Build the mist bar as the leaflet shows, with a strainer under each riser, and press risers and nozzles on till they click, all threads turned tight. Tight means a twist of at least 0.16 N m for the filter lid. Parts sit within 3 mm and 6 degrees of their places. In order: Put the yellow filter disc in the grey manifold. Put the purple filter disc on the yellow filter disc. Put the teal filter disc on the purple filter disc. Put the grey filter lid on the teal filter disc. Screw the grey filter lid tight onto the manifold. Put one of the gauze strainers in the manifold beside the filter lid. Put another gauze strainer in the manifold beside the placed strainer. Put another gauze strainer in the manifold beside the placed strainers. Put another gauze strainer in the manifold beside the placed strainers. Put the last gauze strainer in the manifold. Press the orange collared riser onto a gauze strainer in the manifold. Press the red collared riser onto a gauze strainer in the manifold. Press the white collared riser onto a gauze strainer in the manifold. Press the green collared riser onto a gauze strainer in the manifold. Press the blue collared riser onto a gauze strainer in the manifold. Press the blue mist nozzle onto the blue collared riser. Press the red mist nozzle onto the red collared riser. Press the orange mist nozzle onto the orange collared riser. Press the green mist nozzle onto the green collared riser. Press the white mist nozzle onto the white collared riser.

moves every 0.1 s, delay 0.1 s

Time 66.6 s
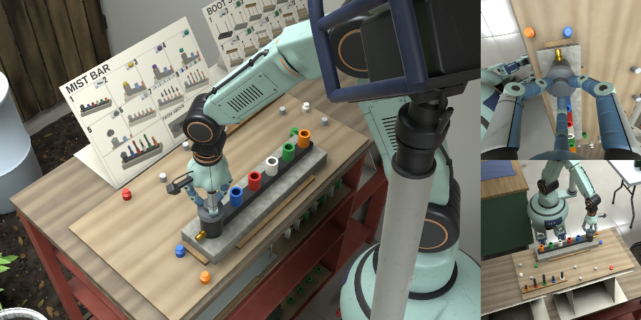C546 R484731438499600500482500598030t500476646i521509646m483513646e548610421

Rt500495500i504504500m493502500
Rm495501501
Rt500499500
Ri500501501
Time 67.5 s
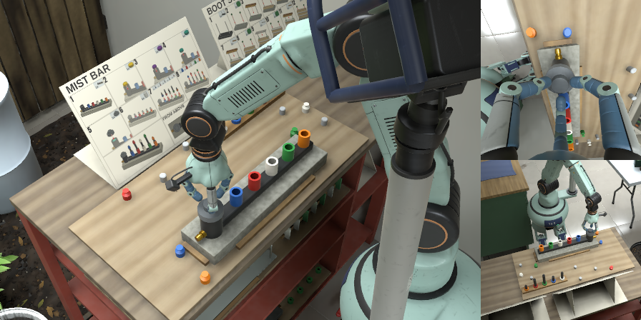C546 R483725439499600500476500597021t500480643i515509642m485508642e550609421

R479487529500473499500t500497502i503502503m497502503
R475494534500471500500t500488506i515509508m485509508
R475500534500471500500i515510508
R476505534500471500500
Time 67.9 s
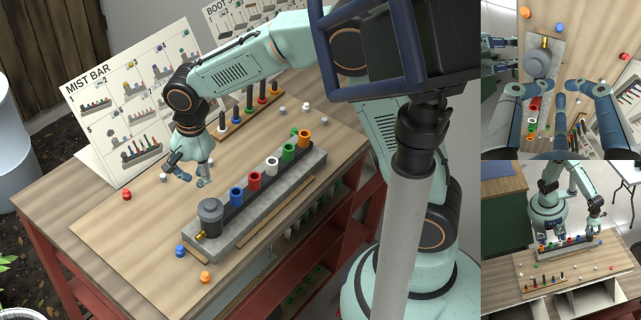C546 R473722452500600500439500579029t500476646i519511645m481511645e543614426

R476511533500471500500
R477515532500471500500
R478518530500471500500m499500501
R479521529500471501500
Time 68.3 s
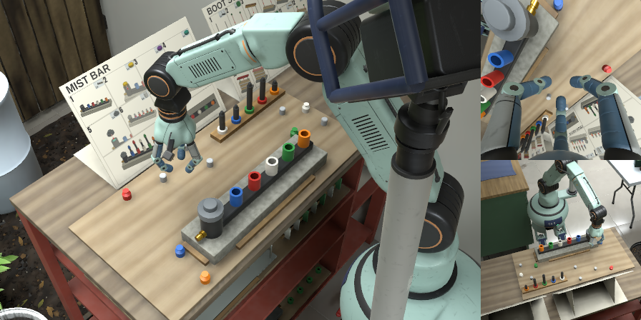C546 R464728466501600499411501546035t500474647i522513646m478513646e532624434

R480525528501471501500
R481527527501471501500
R482528525500471501500
R483530523500471500500
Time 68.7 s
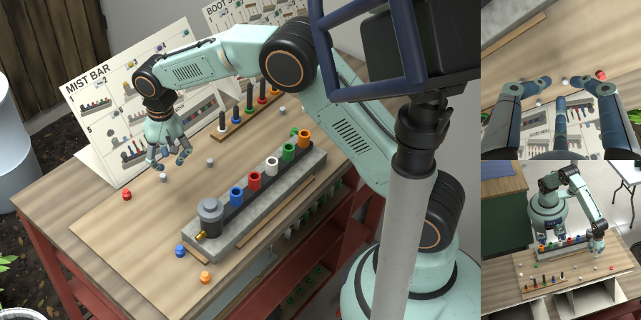C546 R455739478501600499400501503035t500474647i522513646m478513647e523637442

R486529519501474500500
R490527514501478501500
R494519508500485501500
R498509503500493501500
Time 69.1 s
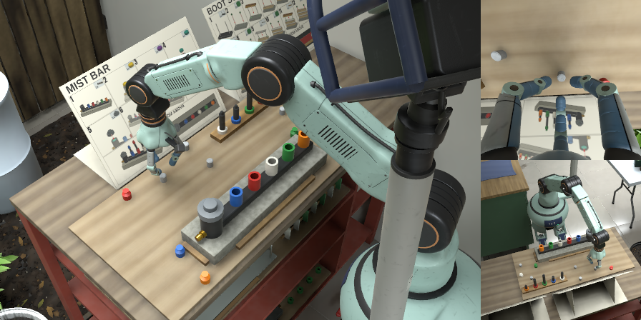C546 R450750484501600499404501471035t500474647i522513646m478513647e517648447

hold
hold
hold
R499513500
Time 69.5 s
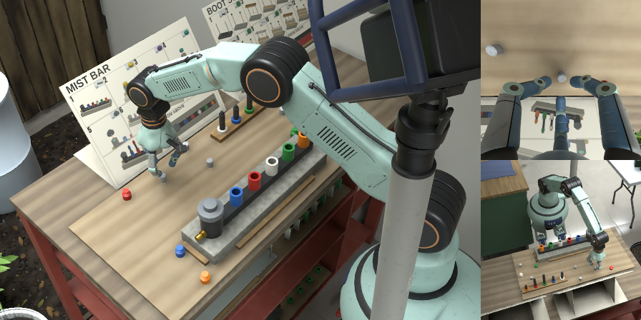C546 R450751485500600500405500469035t500474647i522513646m478513647e517647447

R499526500t500501500m501500500
R500526500t500504499i496497499m505497498
R500516500t500503500i498499500m503499500
R500507499t500503499i496498499m504498499
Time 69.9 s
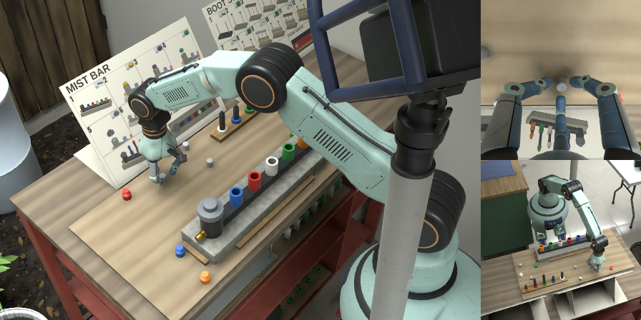C546 R450760485500600500405500470029t500477646i520511646m481511646e515652448

Rt500499500i501500500m499501500
R500501500t500500501i500500501m499500500
Rt500505501i497498501m503498501
Rt500507500i494497500m506497500
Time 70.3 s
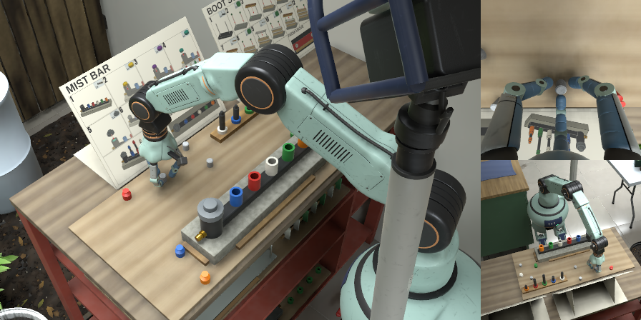C546 R450761484500600500405500470028t500478647i519511647m481511646e515653448

Rt500504498i494497498m505497498
Rt500505500i496498500m504498500
Rt500501500i499499500m501499500
Rt500504499i495497498m505497498
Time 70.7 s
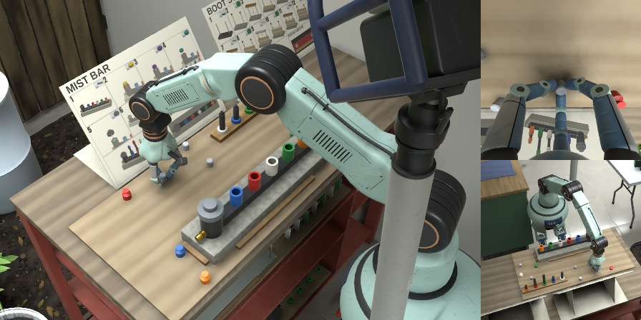C546 R450761484500600500405500470017t500484647i514508647m485508646e515653448

Rt500507496i491494494m509495495
Rt500508496i490494494m510494494
Ri491495495m509495495
hold
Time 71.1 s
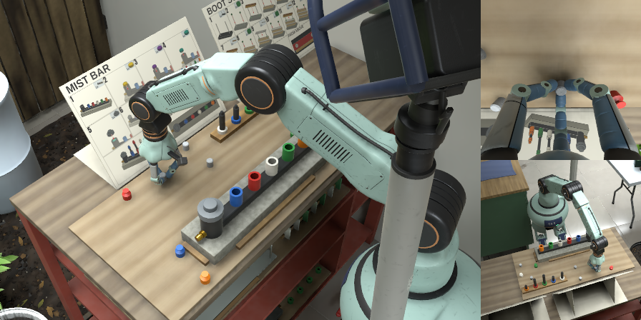C546 R450761484500600500405500470014t500485646i513508645m487507645e515653448

hold
R503487498
R508475495
R520471487
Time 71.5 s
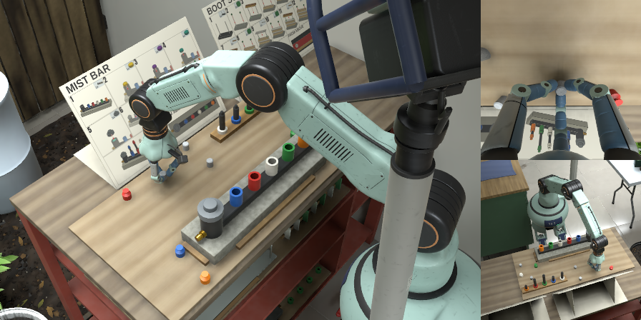C546 R452756484500600500405500470014t500485646i513508645m487507645e517648447

R531473479
R537475475
R539476474
R539478475
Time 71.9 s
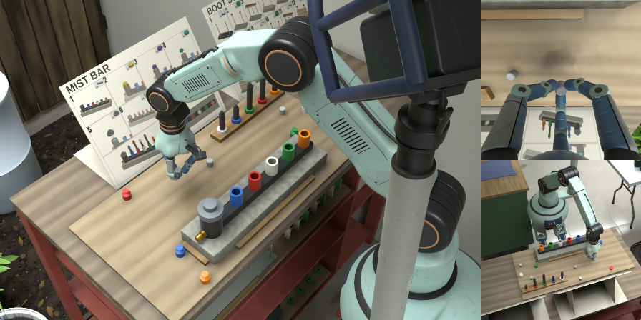C546 R466745474499600500405500470014t500485646i513508645m487507645e528630440

R539478475500500499500
R539478474
R539478474
R539478474
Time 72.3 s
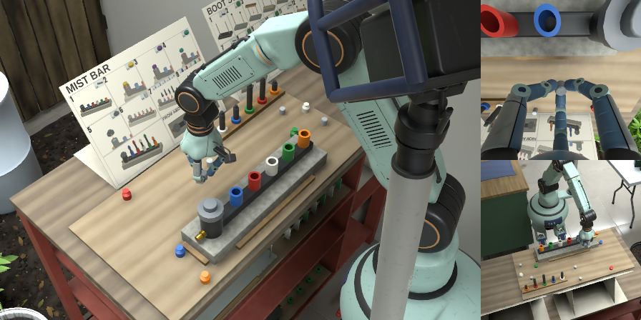C546 R483735463499600501405500470014t500485646i513508645m487507645e542616432

R538480475
R532489479
R525498484
R514501491
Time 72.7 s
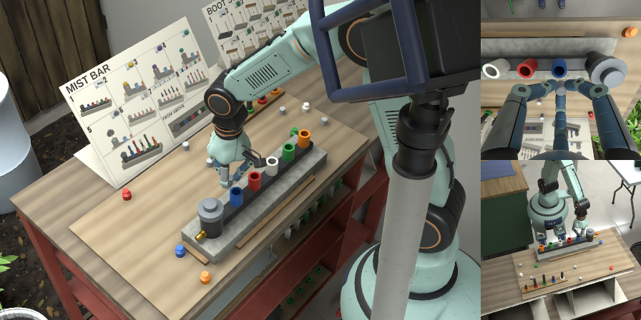C546 R497730454500600501405500470014t500485646i513508645m487507645e555608424

R504501497i493495496m510497496
hold
hold
R500505501
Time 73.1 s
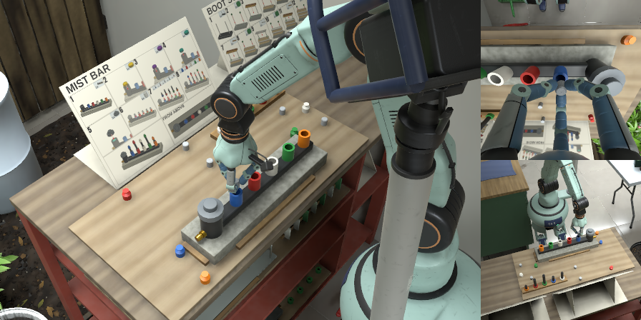C546 R498730453500600500405500470014t500485646i513508645m487508645e555608424

R500510501
R500511501
R500509501
R500508500
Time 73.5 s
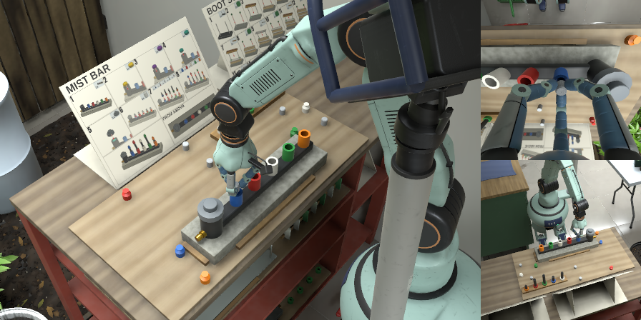C546 R498734453500600500405500470014t500485646i513508645m487508645e553609426

R500507500i492495496m509495495
R500505500
hold
hold
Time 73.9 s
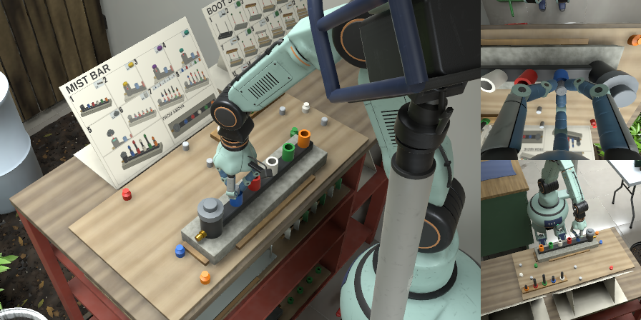C546 R498736453500600500405500470014t500485646i513508645m487508645e551610426

hold
Rt500503498i496498498m504498498
Rt500500499i499500500m501500500
Rt500498500i502501500m498501500
Rt500496500i504502500m497502500
hold
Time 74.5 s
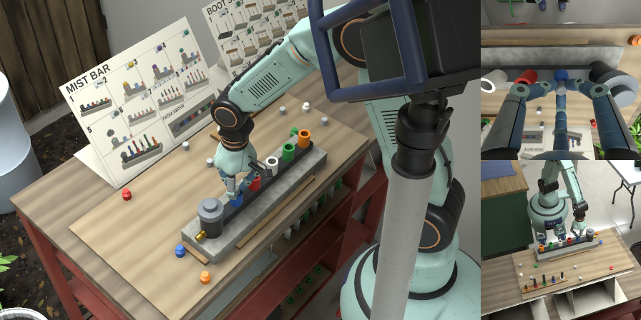C546 R498736453500600500405500470017t500484646i515508646m486509646e551610426

Rt500497500i502501500m498501500
Rt500498501i502501501m498501501
Rt500498501m498501501
R498494502t500495501i505503501m495503501
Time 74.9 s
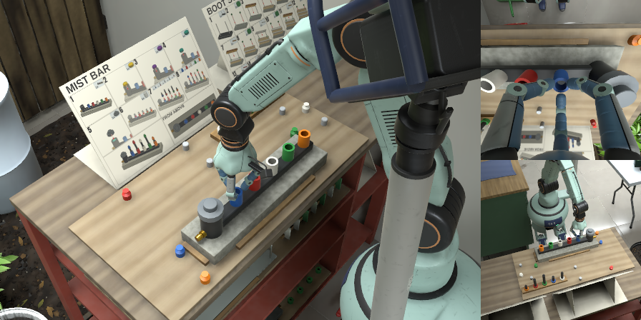C546 R498736453500600500405500470024t500480646i517510646m483510646e551610426

R496484506t500495500
R490482517m496502500
R482489532
R476497541
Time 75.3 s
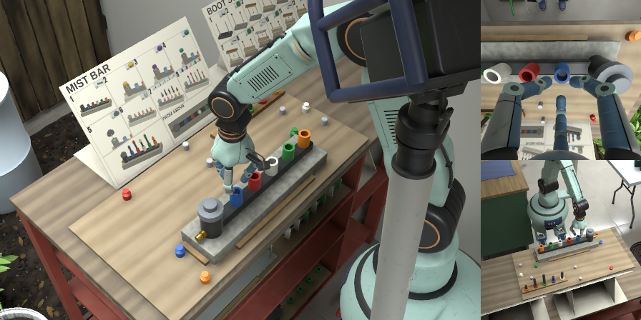C546 R495731458500600500405500470034t500475646i522513647m479513647e551611428

R474503544
R475506543
R476508543
R475510543
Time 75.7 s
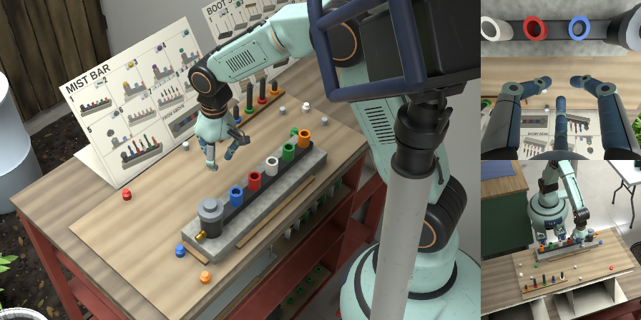C546 R484732477501600500405501470035t500475646i522513647m478513646e541620439

R475513543
R476515542
R476517541
R476519540
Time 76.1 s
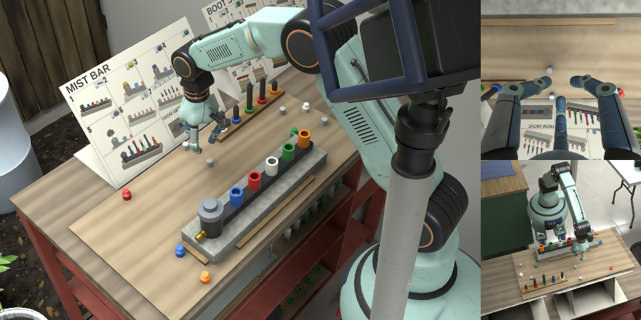C546 R474738496501600500405501470035t500475646i522513647m478513646e531634450

R477522539
R481523534
R485524526
R490518515
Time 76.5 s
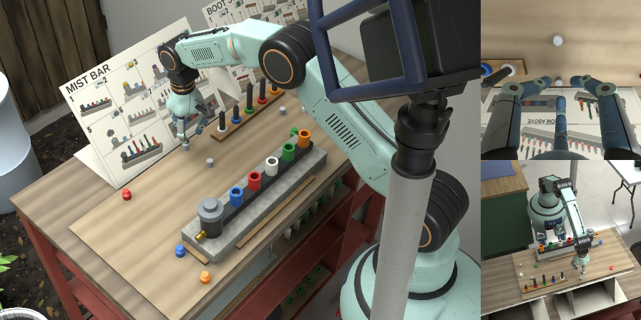C546 R465747511501600500405501470035t500475646i522513647m478513646e524651460

R496509506
hold
hold
hold
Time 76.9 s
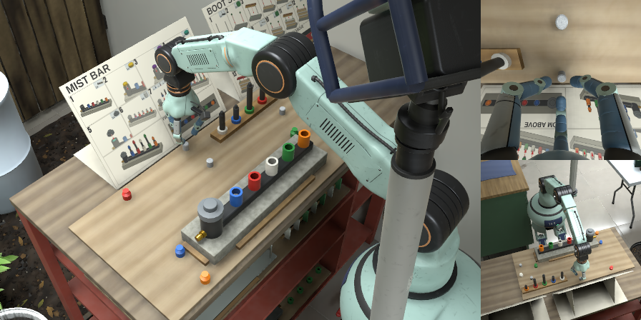C546 R463751514501600500405501470035t500475646i522513647m478513646e523654461

R499513500
R499525500t500501500i499500500
R499525499t500503499i495497498m504497498
R500517500t500503500i497499500m502498500
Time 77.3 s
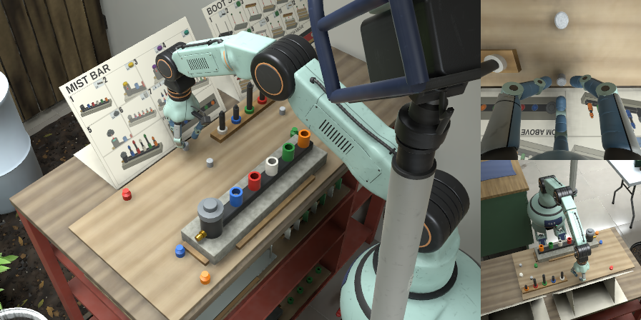C546 R463757514501600500405501470034t500475646i522513647m478513646e522658462

R501508500t500502500i496498499m504498499
R500503500i500500501m500500501
Rt500502499i497498499m503499499
R500500500t500503501i497498501m502499501
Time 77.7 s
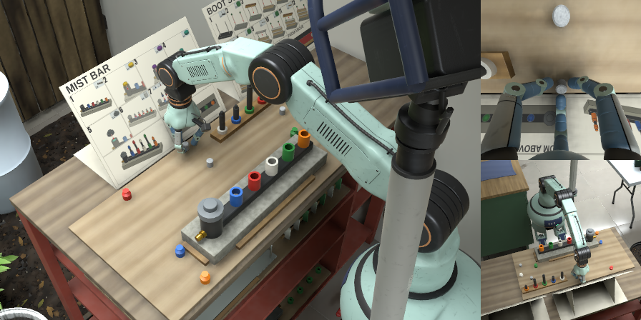C546 R463760514500600500405500470028t500478646i518511646m481511646e521659462

Rt500509501m503498501
Rt500503501i497498501m503498501
Rt500505500i496497500m504498500
Rm505497500
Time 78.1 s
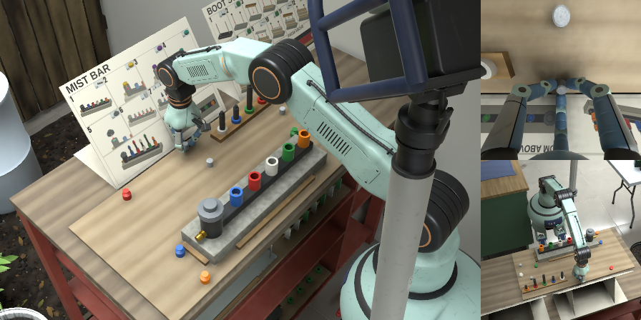C546 R463760514500600500405500470018t500484647i514508647m485509647e521659462

Rt500505498i496497497m504498498
Rt500507496i492496495m508496495
Rt500509495i489494493m510494493
Rt500508496
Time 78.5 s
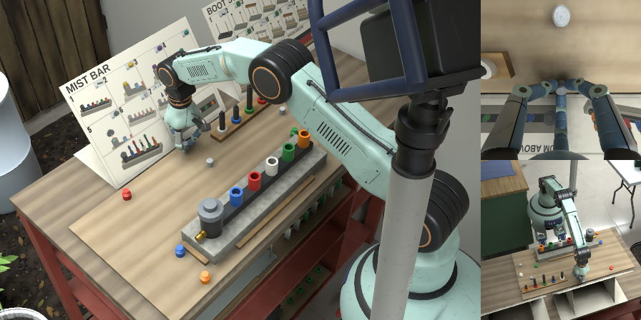C546 R463760514500600500405500470014t500486646i513508646m486508646e521659462

Ri491494495
Rm510495495
hold
hold
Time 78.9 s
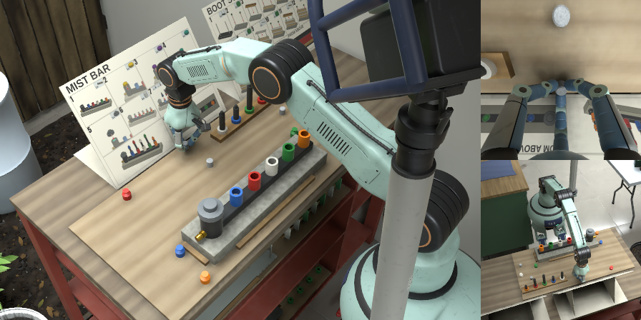C546 R463760514500600500405500470013t500486646i512508646m486508646e521659462

R502488497
R507477493
R516473483
R525475474
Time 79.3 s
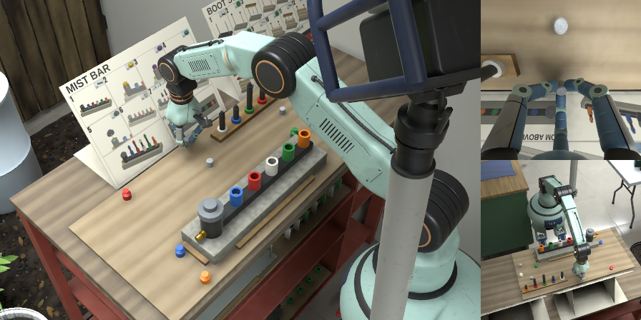C546 R466753510500600501405500470013t500486646i512508646m486508646e524650459

R530477468
R532480467
R532481467
R532481466
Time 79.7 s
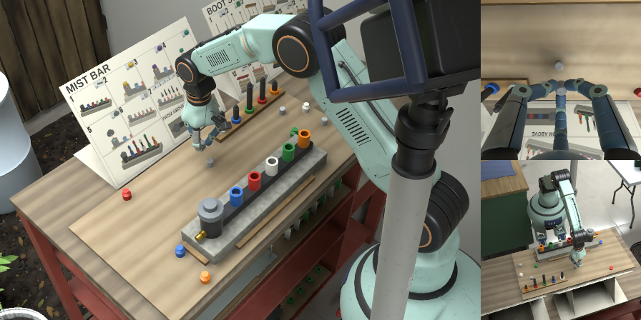C546 R480744496500600501405500470013t500486646i512508646m486508646e534631450

R532481466499499499500
R532481467
R532481467
R532481466
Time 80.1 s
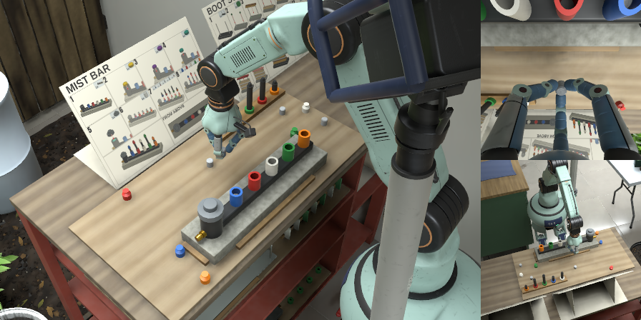C546 R494735482500600501405500469013t500486646i512508646m486508646e546617439

R532482467
R532484468
R527492472
R520500479
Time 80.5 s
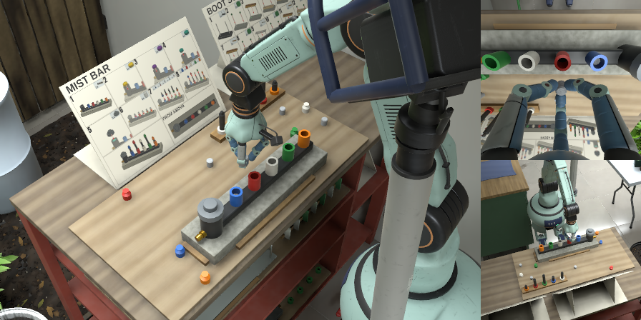C546 R507729468500600501405500469013t500486646i512508646m486508646e558608428

R510502489
hold
hold
hold
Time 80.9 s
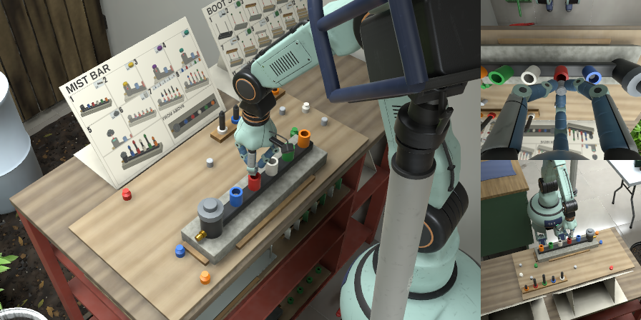C546 R509730466500600500405500469013t500486646i512508646m486508646e559607427

R500506500
R500511500
R500511500m510496496
R500508500
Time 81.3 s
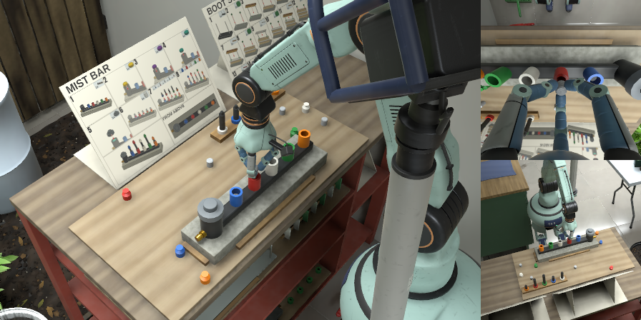C546 R510733466501600500405501469014t500486646i512508646m486508646e557608428

R500507500
R500508500
hold
R500502500
